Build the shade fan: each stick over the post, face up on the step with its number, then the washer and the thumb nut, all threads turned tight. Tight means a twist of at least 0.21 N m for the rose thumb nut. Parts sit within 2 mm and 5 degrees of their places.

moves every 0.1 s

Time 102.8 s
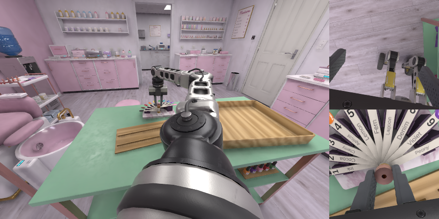C531 R492589409500600500600500494025e535534352 L388522189500600500525500597110e439486142 E424531

R500500500500556500500
R500500500500555500500
R500500500500555500500
R500500500500556500500
R500500500500556500500
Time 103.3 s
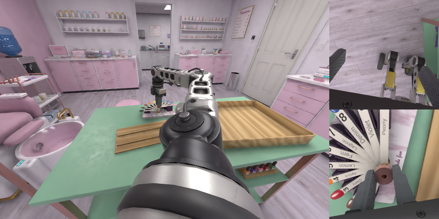C531 R492590409500600500545500411025e535533352 L388522189500600500525500597110e439486142 E424531

R500500500500556500500
R500500500500556500500
R500500500500556500500e500503500 Le500500499
R500500500500552500500
R500500500500532500500
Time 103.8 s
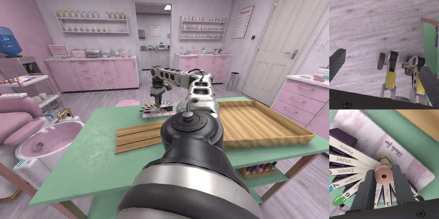C531 R492590409500600500450500413025e535534352 L388522189500600500525500597110e439487141 E424531

R500500500500511500500
hold
hold
R500500500500500500510
hold
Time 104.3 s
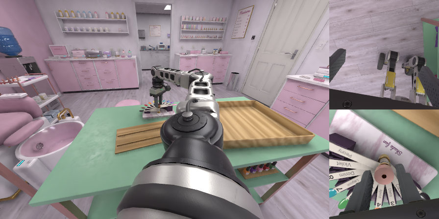C531 R492590409500600500446500416035e535534352 L388522189500600500525500597110e439487142 E424531

hold
hold
R500500500500488500500
R500500500500465500500
R500500500500449500500
R500500500500445500500
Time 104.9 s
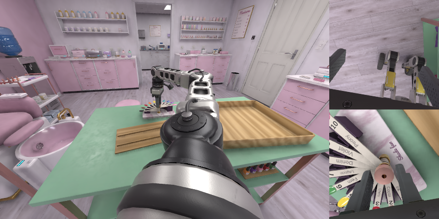C531 R492590409500600500489500401035e535534352 L388522189500600500525500597110e439487142 E424531

R500500500500444500500
R500500500500444500500
R500500500500444500500
R500500500500444500500
R500500500500444500500
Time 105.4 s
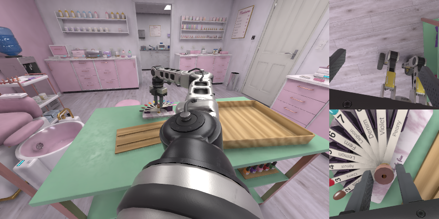C531 R491590409500600500581500441035e536534352 L388522189500600500525500597110e439487142 E424531

R500500500500444500500
R500500500500445500500
R500500500500445500500e500504501
R500500500500444500500
R500500500500444500500
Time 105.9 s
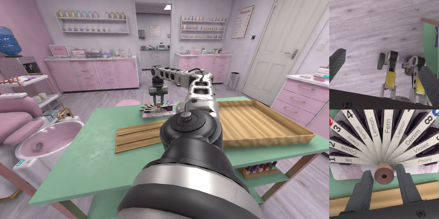C531 R491589409500600500591500541035e536534352 L388522189500600500525500597110e439486142 E424531

R500500500500444500500
R500500500500444500500
R500500500500444500500
R500500500500444500500
R500500500500444500500
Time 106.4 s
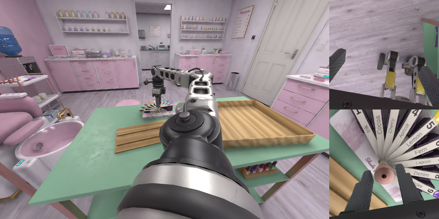C531 R492589409500600500509500600035e535533352 L388522189500600500525500597110e439486142 E424531

R500501500500444500500
R500501500500444500500
R500500500501444500500
R500499500501444500500
R500500500500444500500
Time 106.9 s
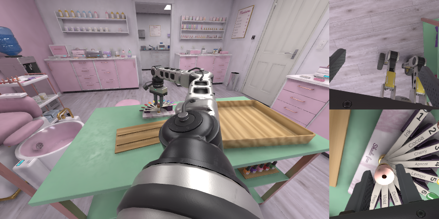C531 R492589409500600500417500556035e536533352 L388522189500600500525500597110e439486142 E424531

R500500500500445500500
R500500500500445500500
R500500500500457500500
R500500500500479500500
R500500500500494500465
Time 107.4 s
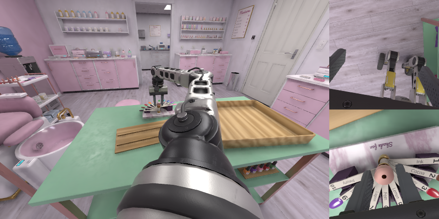C531 R492589409500600500402500479035e535533352 L388522189500600500525500597110e439486142 E424531

hold
hold
hold
R500500500500513500500
R500500500500536500500
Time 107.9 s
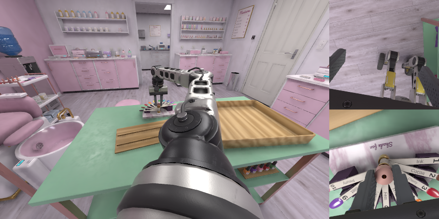C531 R492589409500600500401500485025e535533352 L388522189500600500525500597110e439486142 E424531

R500500500500551500500e500504500 Le500500499
R500500500500555500500
R500500500500556500500
R500500500500556500500
R500500500500556500500
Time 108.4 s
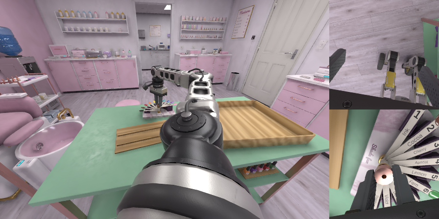C531 R491589409500600500435500576025e535534352 L388522189500600500525500597110e439486142 E424531

R500500500500556500500
R500500500500556500500
R500500500500556500500
R500500500500556500500
R500500500500556500500
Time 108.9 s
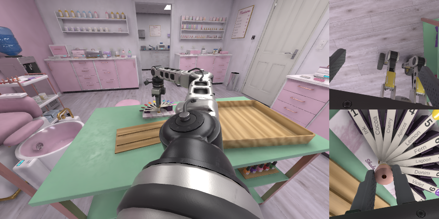C531 R491589409500600500535500594025e535533352 L388522189500600500525500597110e439487142 E424531

R500500500500556500500
R500500500500556500500
R500500500500556500500
R500500500500556500500
R500500500500556500500e500503500 Le500500499
